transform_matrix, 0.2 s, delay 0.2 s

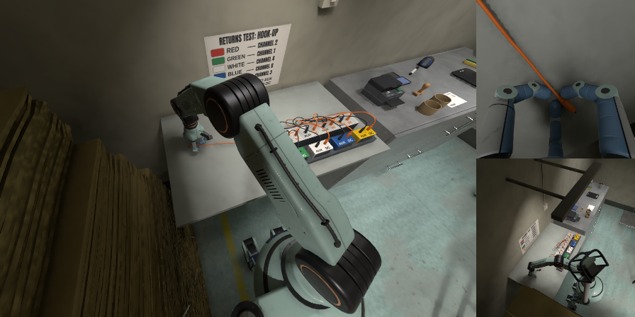R 560 229 859, 1 0 -100, -23 97 0, 16, tips 0 -15 132, 15 8 132, -13 8 132. Base. Camera 38 188 1503, 51 -16 -85, -31 -95 0
matrix: -0.974 -0.226 0.007 0.560 -0.226 0.974 0.000 0.229 -0.007 -0.001 -1.000 0.859; gripper: 0.016; thumb: 0.000 -0.015 0.132; index: 0.015 0.008 0.132; middle: -0.013 0.008 0.132
base: 0.000 0.000 0.000

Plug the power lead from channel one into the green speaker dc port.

matrix: -0.974 -0.226 0.005 0.560 -0.226 0.974 0.000 0.229 -0.004 -0.001 -1.000 0.856; gripper: 0.004; thumb: 0.000 -0.010 0.133; index: 0.010 0.006 0.132; middle: -0.007 0.004 0.133
